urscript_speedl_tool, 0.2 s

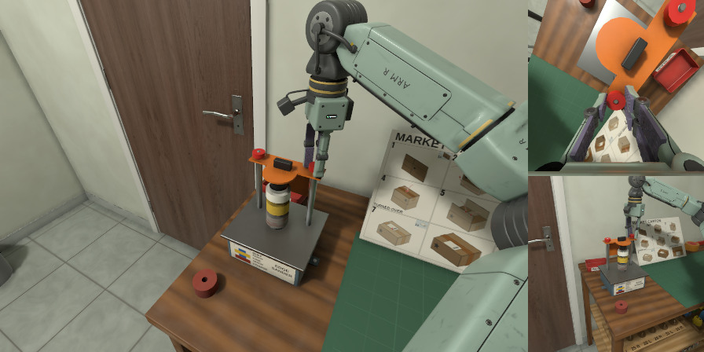R 109 283 441, 0 100 0, -8 0 100, 27. Base. Head 22 35. Camera 544, 0 58 82, 100 0 0

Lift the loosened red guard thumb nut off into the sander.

speedl(in_tool([-0.001, 0.002, -0.001, 0.00, 0.00, -2.14]), a=5)
rq_move(204)
set_base([0.000, 0.000, 0.00])
set_head([0.00, 0.00])
